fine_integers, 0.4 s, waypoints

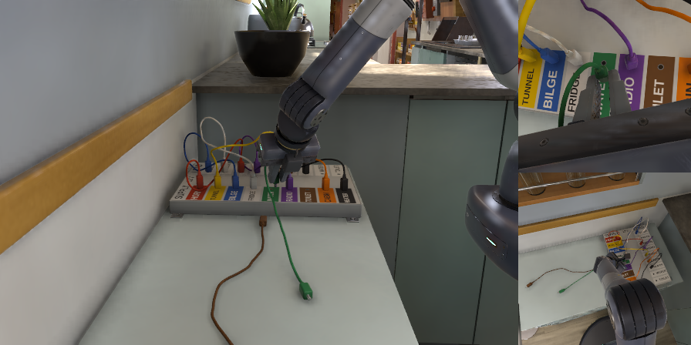R 532 -142 72, 22 -60 -77, -94 -34 1, 13. Base. Camera 514 871 383, 5 -96 -29, -100 -6 0
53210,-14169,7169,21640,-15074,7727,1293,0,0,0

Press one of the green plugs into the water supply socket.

54087,-16318,6896,21646,-15042,7737,5,-1,6,0
